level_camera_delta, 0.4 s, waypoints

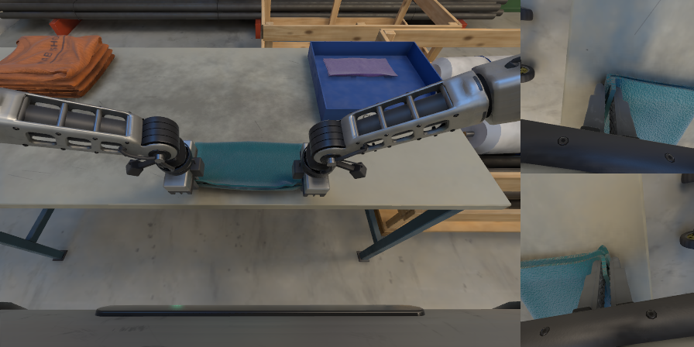R 117 496 284, 0 99 16, 0 16 -99, 8. L -171 490 287, 0 99 16, 0 -16 99, 7. Base. Head 0 57. Camera 1335, 0 84 54, 100 0 0

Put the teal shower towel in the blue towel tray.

R502481506500500499497 L498485504499500501497 B500500500 E500500
